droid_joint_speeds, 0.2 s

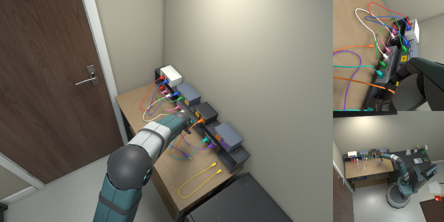R joints 58 30 97 13 -45, 382 -541 193, -27 -38 -88, 91 -39 -10, 16, tips 15 25 124, 15 68 125, 6 43 73. Torso joints 619. Base. Camera -18 -142 977, 54 -35 -76, -52 -86 3

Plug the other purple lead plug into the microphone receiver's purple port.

[0.12, -0.03, 0.23, -0.16, 1.10, 0.84, 0.000, 0.000, 0.000, 0.000, 0.000, 0.000, 0.000, 0.000, 0.000, 0.000, 0.000, 0.000, 0.00]
